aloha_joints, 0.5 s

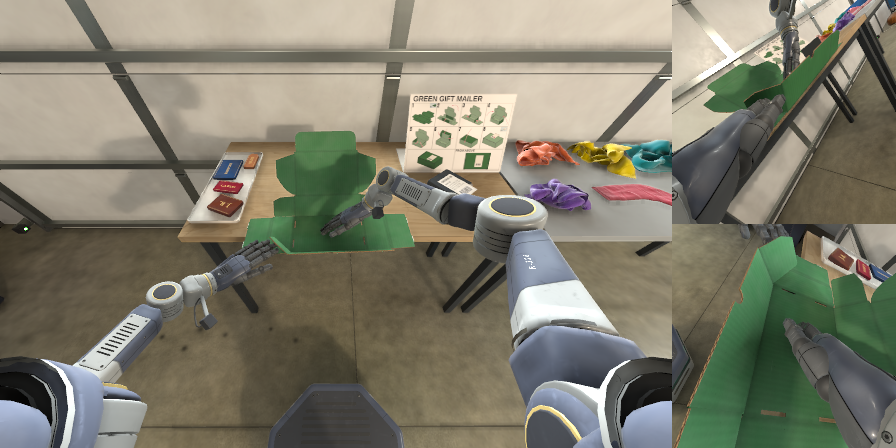R joints 12 77 -104 35 127 -63 -61, 580 -55 787, -21 -8 -97, 22 97 -13, 29, tips 55 104 74, 27 143 97, 5 153 102, -18 145 98, -39 123 85. L joints 95 49 -113 88 123 -34 -88, 458 236 764, 35 -34 -87, -63 60 -49, 29, tips 56 -104 75, 26 -143 97, 5 -152 104, -17 -145 97, -41 -124 83. Torso joints 543. Base. Head 0 49. Camera 110 1 1401, 66 0 -75, 0 -100 0
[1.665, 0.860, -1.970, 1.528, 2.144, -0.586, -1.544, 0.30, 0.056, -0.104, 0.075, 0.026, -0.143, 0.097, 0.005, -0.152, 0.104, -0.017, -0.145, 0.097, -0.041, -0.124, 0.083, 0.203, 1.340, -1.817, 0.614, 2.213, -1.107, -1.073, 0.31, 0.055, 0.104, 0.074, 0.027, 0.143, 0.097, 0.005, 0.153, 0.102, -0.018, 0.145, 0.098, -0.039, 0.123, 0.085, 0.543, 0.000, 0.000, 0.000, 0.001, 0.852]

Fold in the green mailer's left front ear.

[1.804, 0.788, -1.990, 1.468, 2.199, -0.680, -1.748, 0.31, 0.056, -0.104, 0.075, 0.026, -0.143, 0.097, 0.004, -0.154, 0.100, -0.018, -0.145, 0.097, -0.041, -0.124, 0.084, 0.175, 1.340, -1.836, 0.584, 2.200, -1.129, -1.055, 0.15, 0.056, 0.104, 0.075, 0.027, 0.144, 0.096, 0.002, 0.144, 0.112, -0.019, 0.146, 0.096, -0.039, 0.123, 0.085, 0.542, 0.000, 0.000, 0.000, 0.002, 0.851]
